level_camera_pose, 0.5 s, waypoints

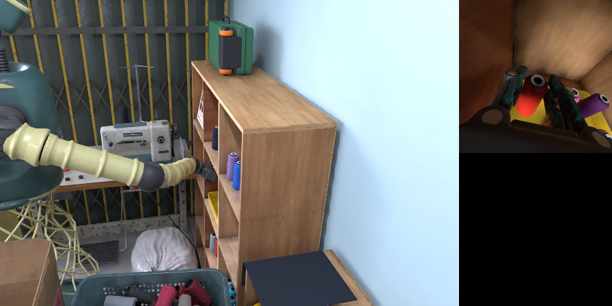R 28 964 1735, 89 44 13, 15 0 -99, 44. Base. Camera 1108, 1 42 91, 100 -2 0
R507741684589544513515500401044 B500500500

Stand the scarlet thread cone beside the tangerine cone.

R465734669589544514515500401030
